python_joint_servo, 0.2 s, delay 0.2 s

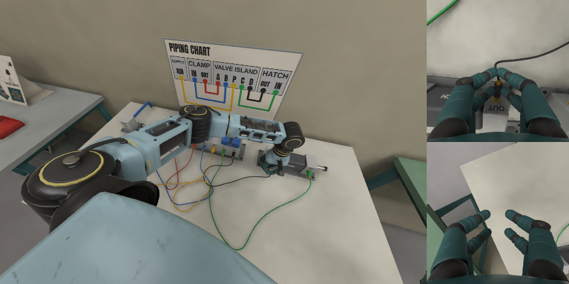R joints 75 102 -84 125 88 -81 -67, 331 -419 156, 0 0 -100, -1 100 0, 23, tips 19 -20 131, 19 20 131, -19 20 131, -19 -20 131. L joints 71 10 -88 71 73 -82 -6, 498 5 55, 0 0 -100, -38 92 0, 0, tips 19 5 131, 19 -7 131, -19 -11 130, -19 12 130. Torso joints 774. Base. Head 34 52. Camera 115 40 618, 51 35 -78, 56 -83 0
right.servo_j([1.315, 1.789, -1.463, 2.189, 1.530, -1.419, -1.169])
right.gripper.move(0.023)
right.move_thumb(0.019, -0.020, 0.131)
right.move_index(0.019, 0.020, 0.131)
right.move_middle(-0.019, 0.020, 0.131)
right.move_ring(-0.019, -0.020, 0.131)
left.servo_j([1.238, 0.183, -1.536, 1.242, 1.273, -1.439, -0.103])
left.gripper.move(0.000)
left.move_thumb(0.019, 0.005, 0.131)
left.move_index(0.019, -0.007, 0.131)
left.move_middle(-0.019, -0.011, 0.130)
left.move_ring(-0.019, 0.012, 0.130)
torso.move(0.774)
base.move(0.000, 0.000, 0.000)
head.move(0.599, 0.901)

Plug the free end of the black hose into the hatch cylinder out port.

right.servo_j([1.315, 1.780, -1.463, 2.184, 1.529, -1.422, -1.166])
right.move_middle(-0.019, 0.020, 0.132)
right.move_ring(-0.019, -0.019, 0.131)
left.servo_j([1.243, 0.160, -1.528, 1.156, 1.279, -1.432, -0.166])
left.move_thumb(0.018, -0.023, 0.112)
left.move_index(0.019, 0.032, 0.101)
left.move_middle(-0.019, 0.025, 0.105)
left.move_ring(-0.019, -0.025, 0.105)
